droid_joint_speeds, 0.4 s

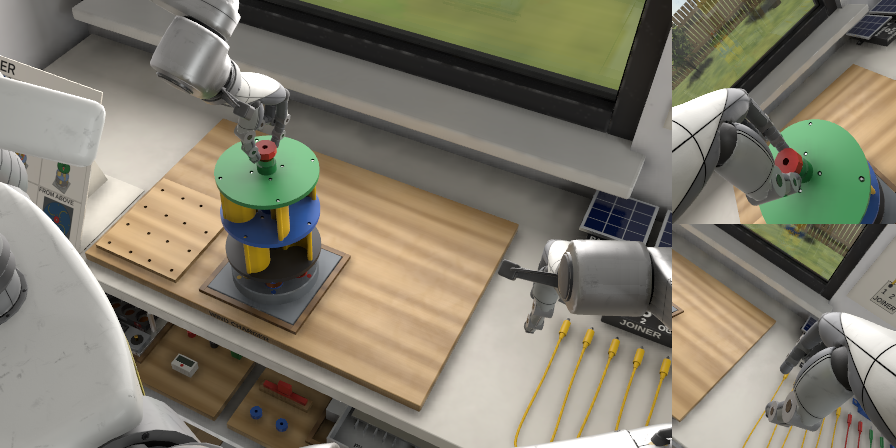R joints 95 59 -110 96 -78 22 -161, 630 -104 269, -10 15 -98, 83 56 0, 23, tips 14 24 134, 16 78 136, 7 46 80, -11 43 71. L joints 107 88 -113 129 -121 59 -92, 505 328 309, -1 0 -100, -97 -25 1, 15, tips 15 -29 134, 16 -70 135, 7 -49 68, -11 -47 60. Torso joints 833. Camera 39 -471 1086, 42 56 -72, 80 -60 0

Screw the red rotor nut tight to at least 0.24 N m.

[0.01, 0.00, 0.00, 0.00, 0.00, 0.00, 0.00, 0.78, 0.000, 0.000, 0.000, 0.000, 0.000, 0.000, 0.000, 0.000, 0.000, 0.000, 0.000, 0.000, 0.04, 0.26, -0.33, -0.32, 0.91, -1.03, -2.27, 1.00, 0.000, 0.000, 0.000, 0.000, 0.000, 0.000, 0.000, 0.000, 0.000, 0.000, 0.000, 0.000, -0.004]
